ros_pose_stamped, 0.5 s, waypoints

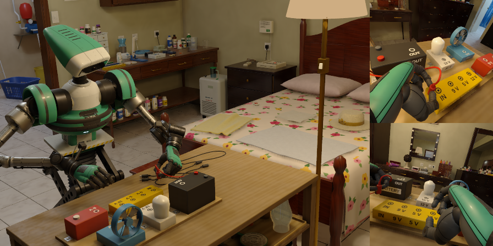R 569 -169 94, 46 52 -72, 85 -3 52, 12, tips 17 28 106, 18 66 108, 6 43 74, -10 40 66, -21 39 60. L 618 10 87, -11 -70 -70, -99 16 -1, 3, tips 18 -34 107, 19 -58 108, 6 -45 62, -10 -43 55, -22 -42 50. Camera 1944 -901 815, -74 59 -31, 64 77 -5
right_pose: {position: {x: 0.5689, y: -0.1692, z: 0.0939}, orientation: {x: -0.613, y: -0.695, z: -0.376, w: 0.000}}
right_gripper: {position: 0.0115}
right_thumb: {thumb_x: 0.0172, thumb_y: 0.0282, thumb_z: 0.1064}
right_index: {index_x: 0.0177, index_y: 0.0660, index_z: 0.1080}
right_middle: {middle_x: 0.0062, middle_y: 0.0435, middle_z: 0.0741}
right_ring: {ring_x: -0.0100, ring_y: 0.0405, ring_z: 0.0661}
right_little: {little_x: -0.0214, little_y: 0.0391, little_z: 0.0598}
left_pose: {position: {x: 0.6182, y: 0.0101, z: 0.0874}, orientation: {x: 0.597, y: -0.704, z: 0.252, w: 0.290}}
left_gripper: {position: 0.0027}
left_thumb: {thumb_x: 0.0180, thumb_y: -0.0340, thumb_z: 0.1068}
left_index: {index_x: 0.0194, index_y: -0.0581, index_z: 0.1085}
left_middle: {middle_x: 0.0063, middle_y: -0.0453, middle_z: 0.0618}
left_ring: {ring_x: -0.0100, ring_y: -0.0434, ring_z: 0.0554}
left_little: {little_x: -0.0219, little_y: -0.0421, little_z: 0.0505}

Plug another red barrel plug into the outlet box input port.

right_pose: {position: {x: 0.5688, y: -0.1690, z: 0.0940}, orientation: {x: -0.612, y: -0.695, z: -0.376, w: 0.000}}
right_gripper: {position: 0.0116}
right_thumb: {thumb_x: 0.0172, thumb_y: 0.0276, thumb_z: 0.1063}
right_index: {index_x: 0.0176, index_y: 0.0658, index_z: 0.1082}
right_middle: {middle_x: 0.0061, middle_y: 0.0435, middle_z: 0.0742}
right_ring: {ring_x: -0.0101, ring_y: 0.0408, ring_z: 0.0660}
right_little: {little_x: -0.0207, little_y: 0.0391, little_z: 0.0592}
left_pose: {position: {x: 0.6294, y: -0.0257, z: 0.0747}, orientation: {x: 0.585, y: -0.697, z: 0.279, w: 0.307}}
left_gripper: {position: 0.0000}
left_thumb: {thumb_x: 0.0192, thumb_y: -0.0442, thumb_z: 0.1017}
left_index: {index_x: 0.0205, index_y: -0.0483, index_z: 0.1027}
left_middle: {middle_x: 0.0063, middle_y: -0.0453, middle_z: 0.0617}
left_ring: {ring_x: -0.0100, ring_y: -0.0430, ring_z: 0.0554}
left_little: {little_x: -0.0213, little_y: -0.0417, little_z: 0.0508}
